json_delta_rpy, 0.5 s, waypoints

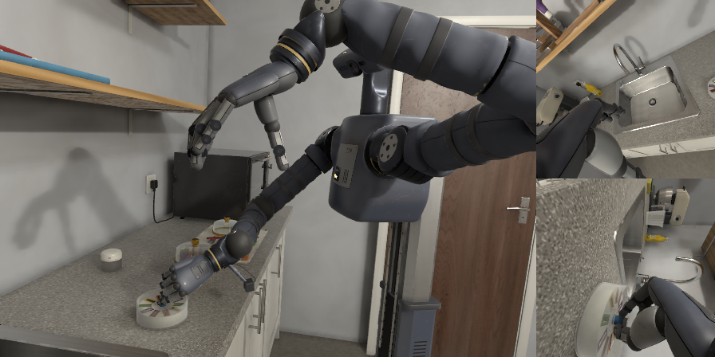R 584 76 48, 71 -34 -62, 46 88 5, 6, tips 15 29 124, 16 55 126, 6 45 62, -10 43 56, -22 42 51. L 444 419 421, 0 0 -100, -100 0 0, 96, tips 15 12 123, 21 -106 124, 4 -106 125, -13 -107 122, -28 -104 102. Base. Camera 491 898 463, -17 -98 -13, -98 17 5

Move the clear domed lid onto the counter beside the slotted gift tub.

{"right": {"position": {"x": -0.1, "y": 0.0, "z": 0.3}, "rotation": {"roll": 0.3, "pitch": -0.3, "yaw": 0.0}, "grip": 0.15, "thumb": {"thumb_x": -0.1, "thumb_y": -2.7, "thumb_z": -1.0}, "index": {"index_x": -1.1, "index_y": 10.3, "index_z": -0.1}, "middle": {"middle_x": 0.0, "middle_y": -1.0, "middle_z": 4.0}, "ring": {"ring_x": 0.0, "ring_y": -2.0, "ring_z": 6.0}, "little": {"little_x": 0.0, "little_y": -1.0, "little_z": 3.0}}, "left": {"position": {"x": 0.0, "y": -0.1, "z": 0.0}}}
